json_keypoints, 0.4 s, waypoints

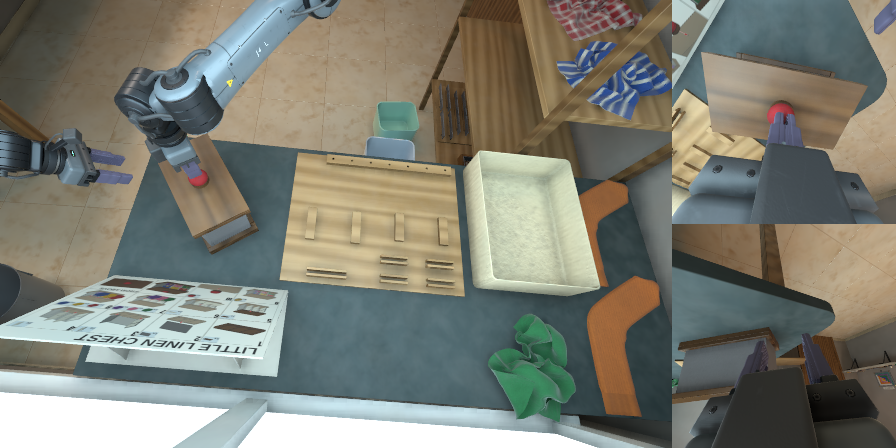R 61 -225 90, -9 61 -78, -99 -15 0, 50. L 190 -50 183, 0 -1 -100, -99 -15 0, 4. Base. Camera 637 55 796, -32 21 -92, 39 92 7
{"right": {"points": [71.7, -299.2, 184.1, 95.9, -220.3, 90.1, 26.7, -230.6, 89.8]}, "left": {"points": [190.0, -49.2, 303.0, 178.3, -51.8, 183.0, 202.0, -48.3, 183.0]}, "base": [0.0, 0.0, 0.000]}

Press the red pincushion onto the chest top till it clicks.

{"right": {"points": [72.1, -299.2, 185.2, 96.3, -220.4, 91.2, 27.1, -230.7, 90.9]}, "left": {"points": [191.2, -48.0, 305.1, 159.7, -53.4, 185.1, 222.6, -44.0, 185.0]}, "base": [-0.4, 0.5, 0.000]}
